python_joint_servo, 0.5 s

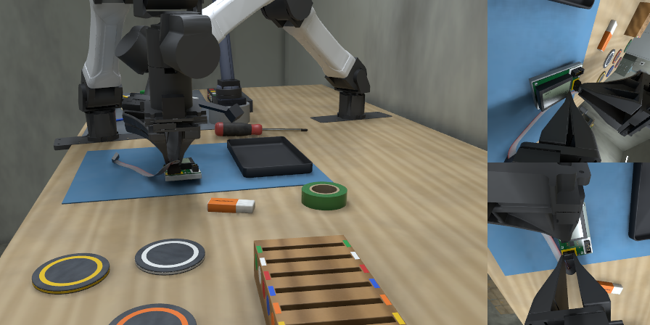R joints 12 36 75 72 89 19, 418 -205 44, -6 0 -100, 11 99 -1, 16. L joints 69 52 67 20 123 -51, 382 -197 34, 71 -32 -63, 62 -14 77, 0. Camera 1124 -310 248, -91 28 -29, 30 95 -2
right.servo_j([0.216, 0.630, 1.306, 1.265, 1.561, 0.325])
right.gripper.move(0.016)
left.servo_j([1.202, 0.900, 1.172, 0.349, 2.149, -0.883])
left.gripper.move(0.000)

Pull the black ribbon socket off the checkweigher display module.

right.servo_j([0.168, 0.602, 1.363, 1.213, 1.457, 0.275])
right.gripper.move(0.011)
left.servo_j([1.202, 0.902, 1.172, 0.349, 2.145, -0.883])
